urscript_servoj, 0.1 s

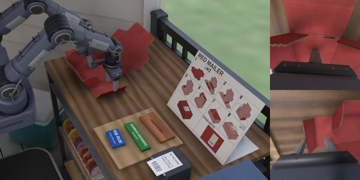R joints 5 39 3 89 -18 53 8, 517 -219 935, 0 13 -99, 0 99 13, 65. L joints -44 67 -51 88 -132 -52 71, 516 51 876, 1 -17 -99, 100 0 1, 0. Torso joints 548. Base. Camera -72 -1542 2043, 37 69 -62, 88 -47 1
servoj([0.0899, 0.6843, 0.0574, 1.5538, -0.3214, 0.9202, 0.1475]) # right
rq_move(104) # right
servoj([-0.7691, 1.1645, -0.8946, 1.5333, -2.2978, -0.9006, 1.2362]) # left
rq_move(255) # left
set_torso([0.548])
set_base([0.000, 0.000, 0.0000])

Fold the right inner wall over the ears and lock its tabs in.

servoj([0.1141, 0.6818, 0.1046, 1.5526, -0.2579, 0.9198, 0.1198]) # right
rq_move(128) # right
servoj([-0.7478, 1.1871, -0.8713, 1.5328, -2.2808, -0.8779, 1.2193]) # left
rq_move(254) # left
set_torso([0.546])
set_base([0.000, 0.000, 0.0002])
